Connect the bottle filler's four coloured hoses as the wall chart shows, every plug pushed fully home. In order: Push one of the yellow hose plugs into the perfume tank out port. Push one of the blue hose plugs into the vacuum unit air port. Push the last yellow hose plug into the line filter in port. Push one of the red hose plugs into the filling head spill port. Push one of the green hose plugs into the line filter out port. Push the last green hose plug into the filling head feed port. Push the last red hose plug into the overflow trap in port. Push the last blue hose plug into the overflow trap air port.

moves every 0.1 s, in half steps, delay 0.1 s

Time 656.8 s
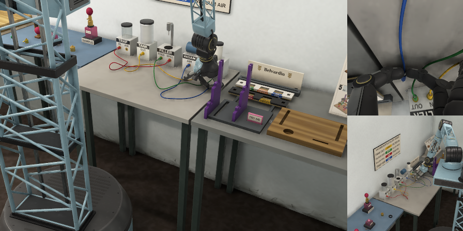C531 R545704658517593532426490567001t500486657i530625656m500511660r470621661e508531604

Rt500503501m500495500
Rt500502499i500498502m500494497r500503497
Rt500509495i500494505m500484489r500500499
Rt500515491i500493506m500475482r500497503
Rt500516490i500492506m500473480r500494504
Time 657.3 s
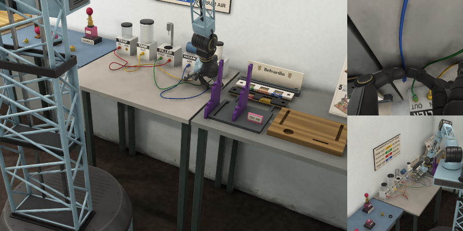C531 R545704658517593532426490567000t500487657i530622659m500509661r470618663e508531604

Ri500492506r500494504
R500502502i500492506m500472479r500493505
R500492500t500516489i500492506r500492505
R498478500r500492505
R496458502500496500500t500517489i500492505r500493504
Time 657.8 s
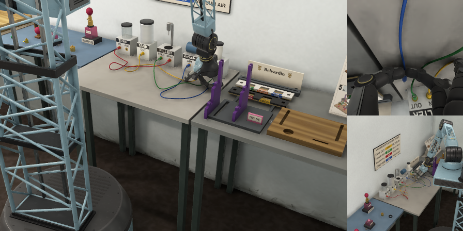C531 R545703658516593533426490567000t500488658i530615664m500509662r470608670e508531603

R490444508502490500500t500514492i500492505m500476483r500492504
R486448508502482502500t500510494i500492505m500481487r500493504
R482460510502476504500t500509495i500492505m500482488r500493503
R480476512502476504500t500510494i500492505m500481487r500495502
R480484512504478504500t500512493i500491504m500479485r500497501
